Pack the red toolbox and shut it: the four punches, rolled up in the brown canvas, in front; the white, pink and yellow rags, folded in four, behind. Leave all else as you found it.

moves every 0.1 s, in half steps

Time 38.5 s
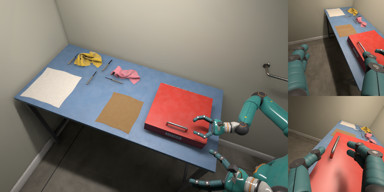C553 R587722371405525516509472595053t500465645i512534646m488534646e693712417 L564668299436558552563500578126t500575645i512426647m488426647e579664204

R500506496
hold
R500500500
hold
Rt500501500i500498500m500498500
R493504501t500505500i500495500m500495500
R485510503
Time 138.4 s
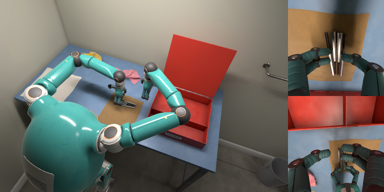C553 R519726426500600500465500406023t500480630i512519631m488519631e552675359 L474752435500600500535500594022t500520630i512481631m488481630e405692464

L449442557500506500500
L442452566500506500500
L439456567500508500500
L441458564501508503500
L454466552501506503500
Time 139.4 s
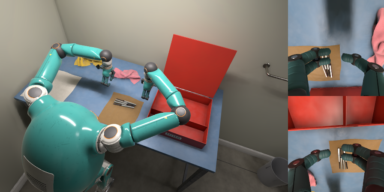C553 R519726426500600500465500406023t500480630i512519631m488519631e552675359 L454735456500600500542500591022t500520630i512481631m488481630e381684470

hold
B498496502
B494490505
L504500497 B489484508
B486477511
B483472513
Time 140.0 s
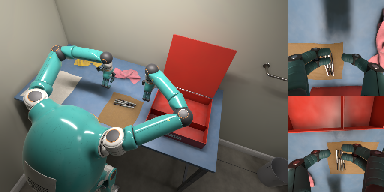C553 R521726422501600500467500406023t500480630i512519631m488519631e555675356 L456735451500600500540500591022t500520630i512481631m488481630e383684463

B481469515
B479467516
B479466516
B479466516
B481469515
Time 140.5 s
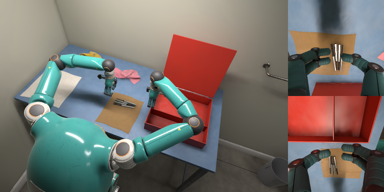C553 R528726410500600500473500404023t500480630i512519631m488519631e566675346 L461735435500600500535500594022t500520630i512481631m488481630e387684443

B483473514
B486478511
B490483508
B494490504
hold
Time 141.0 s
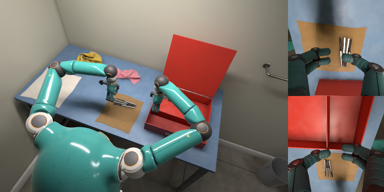C553 R533726403500600501476501403023t500480630i512519631m488519631e573675341 L465735425500600500531500595022t500520630i512481631m488481630e390684431

hold
B500500500
Lt500503504i500497504m500497504
Lt500516512i500483512m500483513
Lt500536517i500463517m500463517
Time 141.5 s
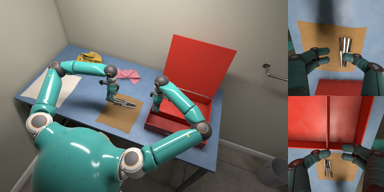C553 R533726403500600500476500403023t500480630i512519631m488519631e573675340 L465735425500600500531500595033t500525635i512475636m488475636e390684430

Lt500547511i500453511m500453511
Lt500537503i500467503m500467503
Lt500521498i500481498m500481498
Li500492498m500492498
hold
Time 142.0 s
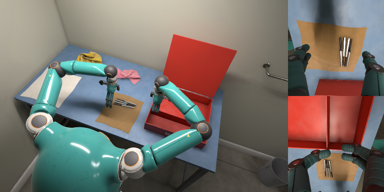C553 R533726403500600500476500403023t500480630i512519631m488519631e573675340 L465735426500600500531500595126t500575646i512428647m488428647e390684430

hold
Rt500497503i500503503m500503503 Lm500499500
Rt500483513i500517513m500517513
Rt500463517i500537517m500537517
Rt500454511i500547511m500547511
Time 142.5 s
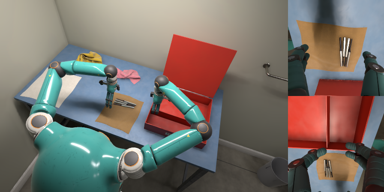C553 R533726403500600500476500403058t500462643i512537644m488537644e573675340 L465735426500600500531500595126t500576645i512427646m488426646e390684430

Rt500464502i500533503m500533503
Rt500480498i500519498m500519498
Ri500508498m500508498
hold
Rt500501500i500499500m500499500 Lt500498500i500502500m500502500
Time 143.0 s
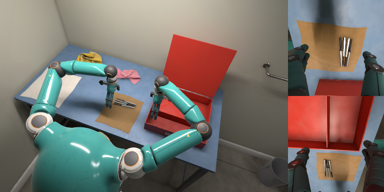C553 R533726403500600500476500403126t500425646i512573646m488573647e573675340 L465735426500600500531500595126t500575645i512427646m488426646e390684430

R495500504t500512500i500489500m500490500 L501500503t500489500i500510500m500510500
R489502512t500512500i500488500m500488500 L502502508t500488500i500512500m500512500
R482504520500502500500t500511499i500489499m500490499 L505504516t500489500i500511500m500511500
R477504526t500507499i500489499m500490499 L505504521497502501500t500492500i500511500m500511500
R473504529t500506500i500488500m500489500 L506504523t500494500i500511500m500511500
